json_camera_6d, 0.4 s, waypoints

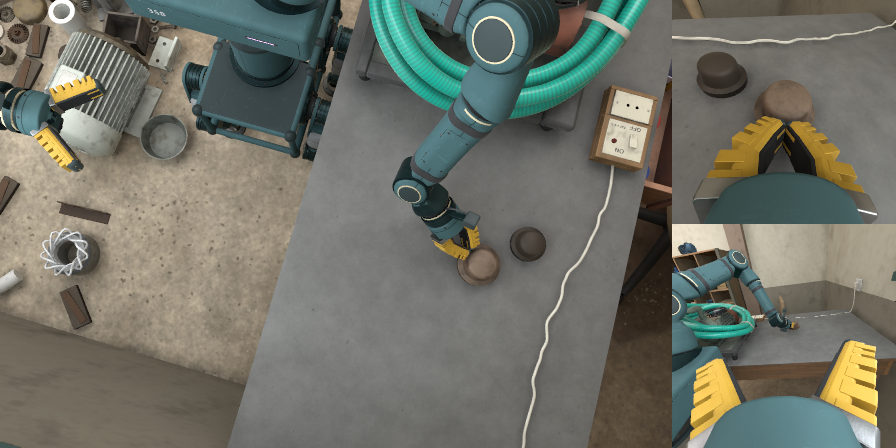R -378 -150 832, 97 22 4, -21 96 -16, 87. L 260 46 1081, 59 65 49, -70 71 -9, 0. Camera 1112, 0 -13 -99
{"right": {"position": [-0.378, -0.150, 0.832], "rotation": [0.078, -0.149, -0.986, -0.212, 0.964, -0.162], "gripper": 0.087}, "left": {"position": [0.260, 0.046, 1.081], "rotation": [0.404, 0.285, -0.869, -0.701, 0.707, -0.094], "gripper": 0.000}}

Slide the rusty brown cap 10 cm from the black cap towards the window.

{"right": {"position": [-0.379, -0.150, 0.832], "rotation": [0.078, -0.148, -0.986, -0.211, 0.964, -0.162], "gripper": 0.087}, "left": {"position": [0.272, 0.065, 1.080], "rotation": [0.464, 0.215, -0.859, -0.576, 0.811, -0.108], "gripper": 0.000}}
